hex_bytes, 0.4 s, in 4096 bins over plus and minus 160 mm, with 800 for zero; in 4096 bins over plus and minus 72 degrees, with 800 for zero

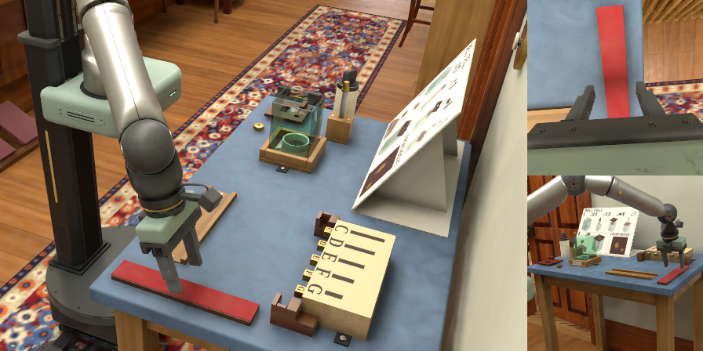R -80 644 700, 24 97 -9, -36 0 -93, 60. Camera 1493, 4 54 84, 100 -7 0

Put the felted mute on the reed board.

7EA80881A800800800737
